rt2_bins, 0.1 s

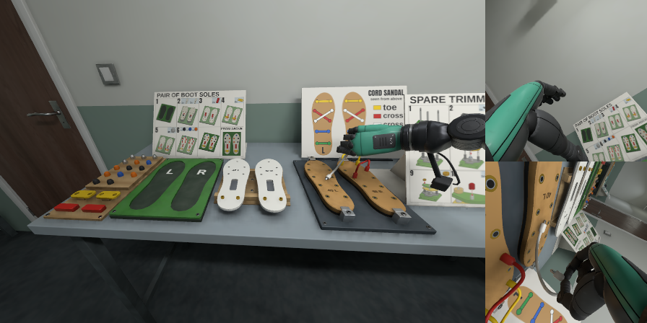R 714 -264 125, 93 9 -35, -14 98 -12, 0, tips 18 38 106, 19 53 108, 6 45 62, -10 43 56, -22 42 51. L 475 236 454, 76 1 -66, -66 0 -76, 96, tips 15 12 123, 21 -106 124, 4 -106 125, -13 -107 122, -28 -104 102. Base. Head 5 10. Camera 233 8 323, 88 8 -47, 8 -100 -3

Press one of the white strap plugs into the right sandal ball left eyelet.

0 133 123 124 128 128 128 255 128 128 128 128 128 128 128 128 128 128 128 128 128 128 128 128 128 128 128 128 128 0 128 128 128 128 128 128 128 128 128 128 128 128 128 128 128 128 128 128 128 128
